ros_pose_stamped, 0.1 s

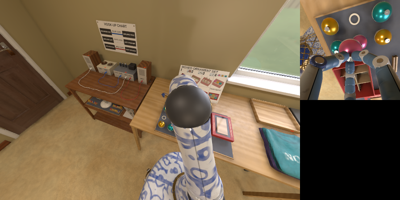R 450 178 168, -1 2 -100, 71 -70 -2, 7, tips 0 -11 146, 10 6 146, -11 6 146. Base. Camera 13 180 760, 61 24 -75, 36 -93 0
pose: {position: {x: 0.4496, y: 0.1780, z: 0.1678}, orientation: {x: -0.922, y: -0.387, z: 0.000, w: 0.011}}
gripper: {position: 0.0075}
thumb: {thumb_x: 0.0000, thumb_y: -0.0107, thumb_z: 0.1462}
index: {index_x: 0.0102, index_y: 0.0059, index_z: 0.1462}
middle: {middle_x: -0.0110, middle_y: 0.0064, middle_z: 0.1460}
base: {forward: 0.0000, left: 0.0000, turn_left: 0.000}

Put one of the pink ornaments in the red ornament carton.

pose: {position: {x: 0.4272, y: 0.1307, z: 0.1655}, orientation: {x: -0.922, y: -0.386, z: 0.004, w: 0.009}}
gripper: {position: 0.0000}
thumb: {thumb_x: 0.0000, thumb_y: -0.0011, thumb_z: 0.1412}
index: {index_x: -0.0028, index_y: -0.0020, index_z: 0.1382}
middle: {middle_x: 0.0018, middle_y: -0.0007, middle_z: 0.1391}
base: {forward: 0.0002, left: 0.0002, turn_left: 0.000}
